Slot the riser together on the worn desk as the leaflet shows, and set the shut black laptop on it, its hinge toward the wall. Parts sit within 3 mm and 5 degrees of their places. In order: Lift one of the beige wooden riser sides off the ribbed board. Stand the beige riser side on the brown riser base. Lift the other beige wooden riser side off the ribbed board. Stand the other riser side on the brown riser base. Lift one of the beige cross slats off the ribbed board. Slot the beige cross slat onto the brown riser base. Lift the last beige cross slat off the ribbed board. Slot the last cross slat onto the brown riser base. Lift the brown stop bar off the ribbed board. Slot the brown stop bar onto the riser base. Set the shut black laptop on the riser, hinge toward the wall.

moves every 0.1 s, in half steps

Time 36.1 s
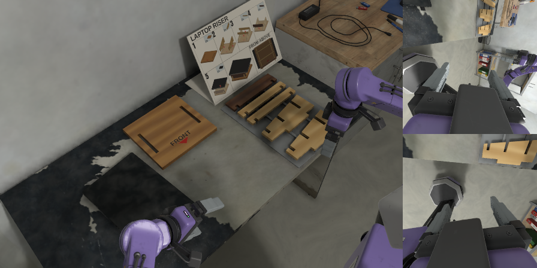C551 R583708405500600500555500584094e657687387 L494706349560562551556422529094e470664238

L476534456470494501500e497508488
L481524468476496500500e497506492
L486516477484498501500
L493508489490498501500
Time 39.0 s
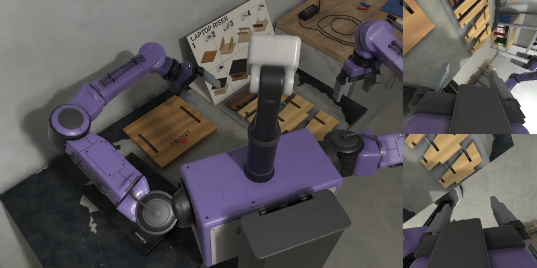C551 R608708452500600500595500531094e654687390 L497711461572569497569428498094e413665391

hold
hold
R500500498
hold
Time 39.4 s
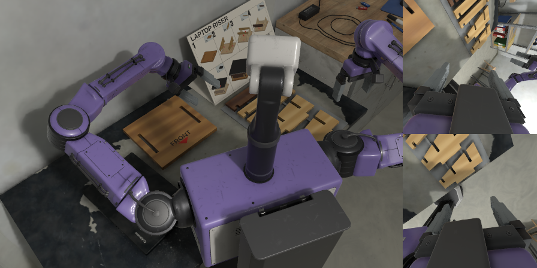C551 R607707451500600500595500531094e654687390 L497710460572569498569427498094e413665390

hold
hold
hold
hold
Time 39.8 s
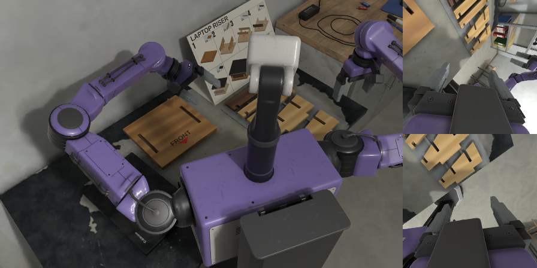C551 R608707451500600500595500531094e654687390 L497710460572569497569427498094e413665391

hold
R498508502500506500500
R494516503498512500500
R488532503498522500500
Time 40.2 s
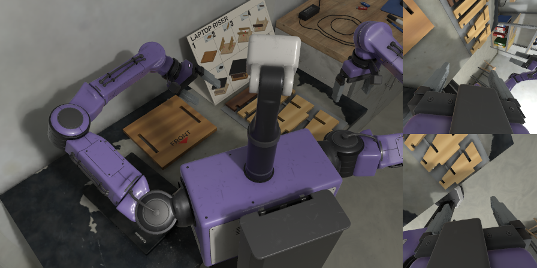C551 R607709451500600500596500527094e654687390 L497710460572569497569427498094e413665391

R484544505496532500500
R480558506494540503500
R477564508494546503500
R477568508494550503500
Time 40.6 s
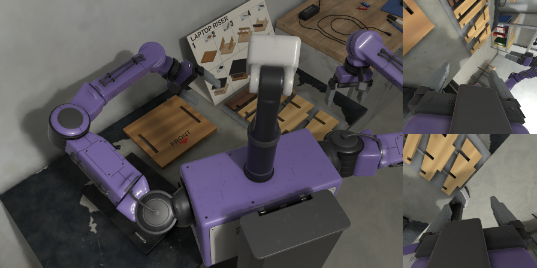C551 R604718452499600497600501504094e654688391 L497710460572569497569427498094e413665391

R475570508494550503500
R475572508494550503500
R475572508494550503500
R475570510494550503500
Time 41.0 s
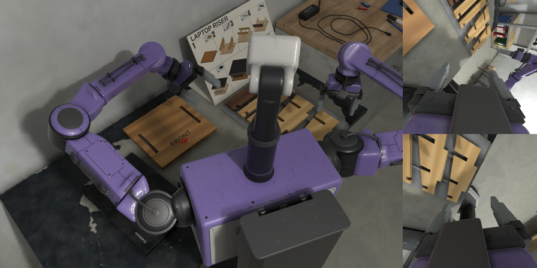C551 R600730454496600494597502476094e654689392 L497710460572569497569427498094e413665391

R475570510494550501500
R475570510496550500500
R475570508496550502500
R475570508496550502500
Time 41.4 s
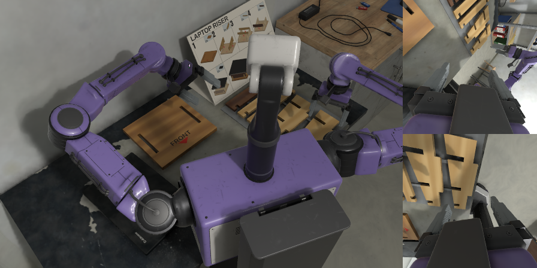C551 R596742456494599492586501449094e653689396 L497710460572569497569427498094e413665391

R477572508494548503500
R477574510496542502500
R479576510496536502500
R481576508498526500500
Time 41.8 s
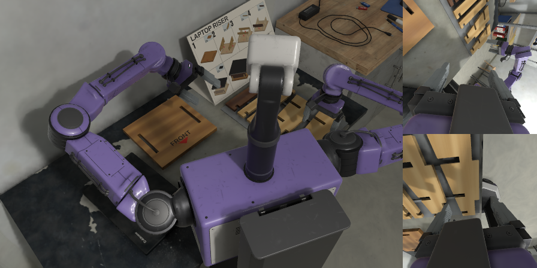C551 R592754457490599491572500430094e653691399 L497710460572569497569427498094e413665391

R483572508498518500500
R486558505500512500500
R490542503
R494524503
